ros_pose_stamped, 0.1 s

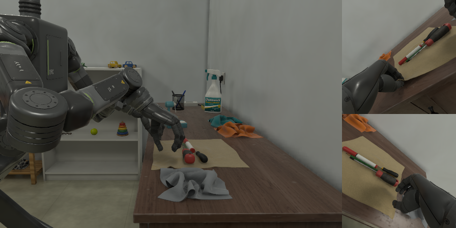R 456 -170 862, 7 0 -100, 100 -2 7, 25, tips 15 27 125, 21 66 126, 4 67 126, -12 67 121, -27 69 109. L 426 80 822, 31 0 -95, -95 1 -31, 0, tips 15 -42 125, 22 -55 127, 3 -48 126, -13 -47 122, -27 -49 110. Base. Camera 429 -964 1108, 5 98 -18, 100 -4 1
right_pose: {position: {x: 0.4564, y: -0.1703, z: 0.8617}, orientation: {x: 0.713, y: 0.701, z: 0.025, w: 0.023}}
right_gripper: {position: 0.0248}
right_thumb: {thumb_x: 0.0146, thumb_y: 0.0268, thumb_z: 0.1247}
right_index: {index_x: 0.0208, index_y: 0.0663, index_z: 0.1258}
right_middle: {middle_x: 0.0043, middle_y: 0.0667, middle_z: 0.1257}
right_ring: {ring_x: -0.0124, ring_y: 0.0670, ring_z: 0.1213}
right_little: {little_x: -0.0273, little_y: 0.0687, little_z: 0.1090}
left_pose: {position: {x: 0.4256, y: 0.0802, z: 0.8224}, orientation: {x: -0.695, y: 0.702, z: -0.110, w: 0.112}}
left_gripper: {position: 0.0000}
left_thumb: {thumb_x: 0.0155, thumb_y: -0.0417, thumb_z: 0.1252}
left_index: {index_x: 0.0215, index_y: -0.0546, index_z: 0.1266}
left_middle: {middle_x: 0.0030, middle_y: -0.0478, middle_z: 0.1256}
left_ring: {ring_x: -0.0128, ring_y: -0.0471, ring_z: 0.1221}
left_little: {little_x: -0.0272, little_y: -0.0490, little_z: 0.1096}
base: {forward: 0.0000, left: 0.0000, turn_left: 0.000}

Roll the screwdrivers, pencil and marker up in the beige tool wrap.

right_pose: {position: {x: 0.4327, y: -0.1734, z: 0.8559}, orientation: {x: 0.712, y: 0.701, z: 0.025, w: 0.024}}
right_gripper: {position: 0.0246}
right_thumb: {thumb_x: 0.0146, thumb_y: 0.0277, thumb_z: 0.1243}
right_ring: {ring_x: -0.0124, ring_y: 0.0671, ring_z: 0.1213}
right_little: {little_x: -0.0273, little_y: 0.0688, little_z: 0.1090}
left_pose: {position: {x: 0.4254, y: 0.0801, z: 0.8225}, orientation: {x: -0.695, y: 0.702, z: -0.110, w: 0.112}}
left_thumb: {thumb_x: 0.0168, thumb_y: -0.0643, thumb_z: 0.1159}
left_index: {index_x: 0.0197, index_y: -0.0397, index_z: 0.1203}
left_middle: {middle_x: 0.0044, middle_y: -0.0410, middle_z: 0.1219}
left_ring: {ring_x: -0.0128, ring_y: -0.0479, ring_z: 0.1221}
left_little: {little_x: -0.0275, little_y: -0.0494, little_z: 0.1096}
